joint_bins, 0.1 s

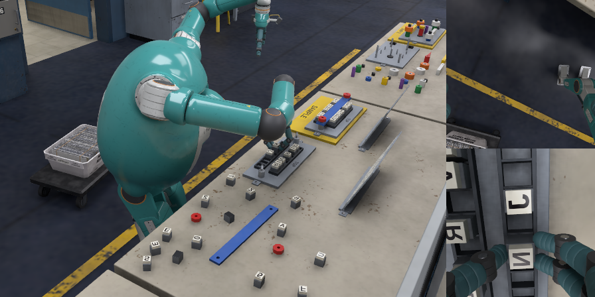R joints 92 24 -72 96 83 -91 -66, 388 57 47, -1 0 -100, -92 40 1, 21, tips 0 -19 145, 12 19 147, -12 19 147. L joints -25 93 62 106 -76 114 -73, 276 517 248, 1 0 -100, 3 -100 0, 126, tips 0 75 145, 12 -74 147, -12 -74 147. Torso joints 471. Base. Camera 375 -1540 954, -10 86 -51, 99 14 4

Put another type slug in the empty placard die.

127 128 127 128 127 129 128 13 128 128 128 128 128 128 128 128 128 128 128 128 128 128 128 128 255 128 128 128 128 128 128 128 128 128 128 128 128 128
